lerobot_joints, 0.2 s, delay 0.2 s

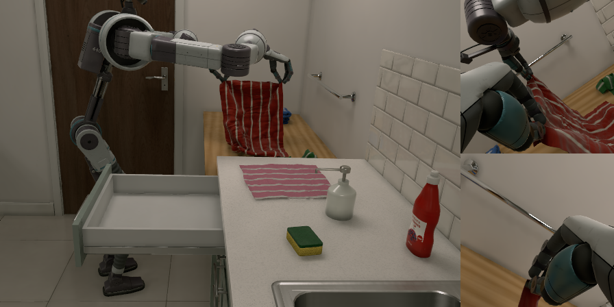R joints 103 48 -80 106 40 -88 79, 811 -232 1139, 18 -8 -98, 90 -39 20, 0, tips 22 52 152, 30 69 154, 6 69 153. L joints 102 31 -87 139 26 -83 81, 535 -115 1136, 35 -19 -92, -81 43 -40, 0, tips 22 -53 151, 30 -67 153, 6 -67 154. Torso joints 508. Base. Camera -367 -2105 1503, 41 85 -33, 91 -42 5
{"right_j1.pos": 102.9, "right_j2.pos": 47.8, "right_j3.pos": -80.0, "right_j4.pos": 106.3, "right_j5.pos": 39.6, "right_j6.pos": -87.8, "right_j7.pos": 79.3, "right_grip.pos": 0, "right_thumb_x.pos": 21.6, "right_thumb_y.pos": 51.8, "right_thumb_z.pos": 151.6, "right_index_x.pos": 29.6, "right_index_y.pos": 69.4, "right_index_z.pos": 153.7, "right_middle_x.pos": 6.1, "right_middle_y.pos": 69.2, "right_middle_z.pos": 152.8, "left_j1.pos": 101.9, "left_j2.pos": 30.8, "left_j3.pos": -87.1, "left_j4.pos": 138.8, "left_j5.pos": 25.8, "left_j6.pos": -83.0, "left_j7.pos": 81.2, "left_grip.pos": 0, "left_thumb_x.pos": 21.8, "left_thumb_y.pos": -53.2, "left_thumb_z.pos": 151.2, "left_index_x.pos": 29.8, "left_index_y.pos": -67.4, "left_index_z.pos": 153.0, "left_middle_x.pos": 5.6, "left_middle_y.pos": -67.2, "left_middle_z.pos": 153.6, "t1.pos": 508.2, "forward.pos": 0.0, "left.pos": 0.0, "turn_left.pos": 0.0}

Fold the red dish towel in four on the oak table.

{"right_j1.pos": 102.5, "right_j2.pos": 45.0, "right_j3.pos": -81.5, "right_j4.pos": 104.2, "right_j5.pos": 39.7, "right_j6.pos": -87.4, "right_j7.pos": 80.9, "right_grip.pos": 0, "right_thumb_x.pos": 22.1, "right_thumb_y.pos": 57.6, "right_thumb_z.pos": 149.6, "right_index_x.pos": 29.4, "right_index_y.pos": 63.9, "right_index_z.pos": 151.8, "right_middle_x.pos": 6.1, "right_middle_y.pos": 68.5, "right_middle_z.pos": 152.5, "left_j1.pos": 100.4, "left_j2.pos": 34.7, "left_j3.pos": -88.4, "left_j4.pos": 139.0, "left_j5.pos": 24.8, "left_j6.pos": -79.4, "left_j7.pos": 79.9, "left_grip.pos": 0, "left_thumb_x.pos": 22.9, "left_thumb_y.pos": -58.2, "left_thumb_z.pos": 149.6, "left_index_x.pos": 29.4, "left_index_y.pos": -63.8, "left_index_z.pos": 152.2, "left_middle_x.pos": 5.8, "left_middle_y.pos": -65.1, "left_middle_z.pos": 152.6, "t1.pos": 507.5, "forward.pos": -0.1, "left.pos": 0.0, "turn_left.pos": 0.0}
